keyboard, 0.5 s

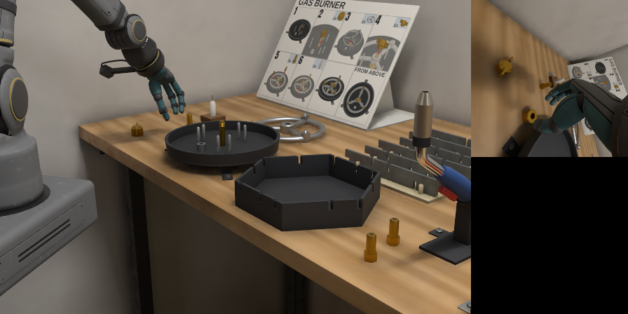R -146 339 1283, 25 97 -8, 33 0 94, 42, tips 13 12 104, 18 66 106, 3 66 105. Base. Camera 1255, -1 33 94, 100 2 0

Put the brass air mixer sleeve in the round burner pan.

> d5 f19 s2
